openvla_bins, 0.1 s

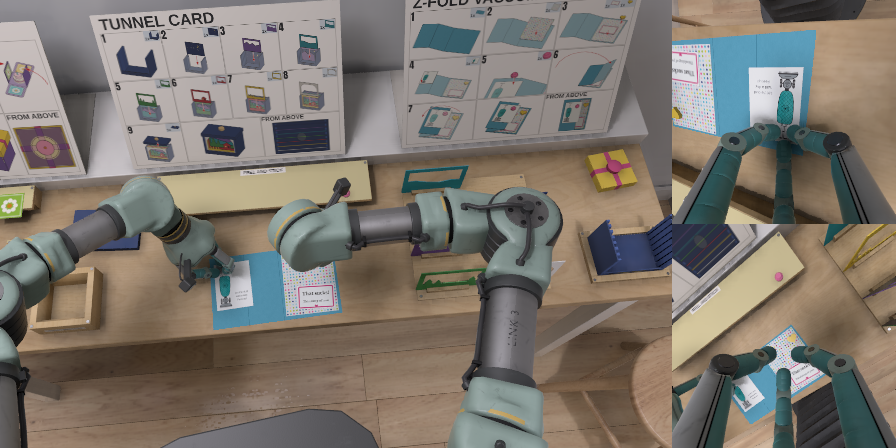R -30 25 1013, 5 4 100, 49 87 -6, 21, tips 0 -19 147, 16 9 146, -16 9 146. L -221 81 1120, 32 48 82, -74 66 -10, 9, tips 0 12 146, 11 -7 147, -11 -6 146. Base. Camera 1081, 0 -39 -92

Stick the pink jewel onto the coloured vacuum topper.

128 128 128 128 128 128 37 128 128 128 128 128 128 128 128 128 128 129 129 128 128 128 17 128 128 128 128 128 128 128 128 128 128 128 128
